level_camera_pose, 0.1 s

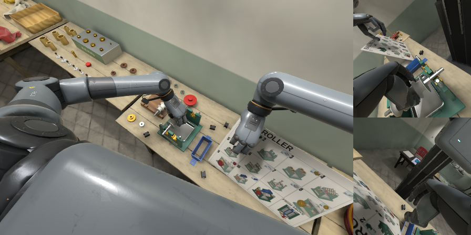R 229 499 178, 0 100 0, -49 0 -87, 27, tips 17 25 123, 25 68 125, 6 69 124, -13 40 67. L -4 629 345, 1 100 2, -78 -1 63, 31, tips 17 -23 123, 26 -71 125, 6 -70 124, -14 -43 57. Base. Head 22 60. Camera 1547, 0 87 50, 100 0 0
R557625295500600500451500413027t500500500i500500500m500500500r500500500 L499657336501600502422499563031t500500500i500500500m500500500r500500500 B500500500 E500500

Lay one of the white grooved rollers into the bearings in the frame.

Ri500499500 L499658336501600503422499563016t504469490i499516496m500515494
